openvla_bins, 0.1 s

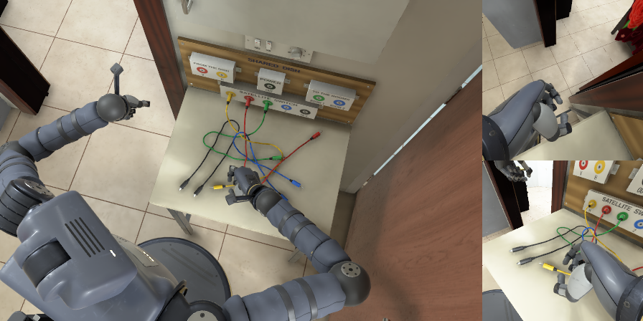R -36 80 1375, -45 33 83, -11 -94 32, 10, tips 17 29 106, 18 65 108, 6 43 75, -10 40 66, -21 39 60. L -302 -176 1369, 59 -5 80, 80 14 -58, 11, tips 17 -29 107, 17 -65 108, 7 -43 74, -10 -40 66, -21 -39 59. Base. Camera 1368, 0 -31 -95

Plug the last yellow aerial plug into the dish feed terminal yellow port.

128 128 128 128 128 128 27 128 128 128 128 128 128 128 128 128 128 128 128 128 128 128 128 128 128 128 128 128 28 128 128 128 128 128 128 128 128 128 128 128 128 128 128 128 128 128 128
